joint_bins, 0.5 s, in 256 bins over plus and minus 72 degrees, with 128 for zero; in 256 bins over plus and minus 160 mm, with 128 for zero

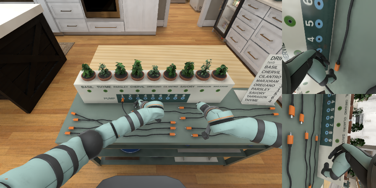R joints 36 71 -59 128 32 -87 64, 445 -316 898, 29 -57 -77, 89 45 0, 8, tips 15 25 90, 15 54 91, 6 36 62. L joints 49 -2 -54 60 22 -117 84, 513 41 807, 0 65 -76, -100 0 0, 8, tips 14 -25 91, 15 -54 91, 5 -37 62. Torso joints 286. Base. Head 0 45. Camera 117 -2 1411, 65 0 -76, 0 -100 0

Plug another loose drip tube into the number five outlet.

128 128 128 128 128 128 128 23 128 128 128 128 128 128 128 128 128 134 129 113 118 137 137 135 27 128 128 128 128 128 128 128 128 128 128 128 128 128 128 128
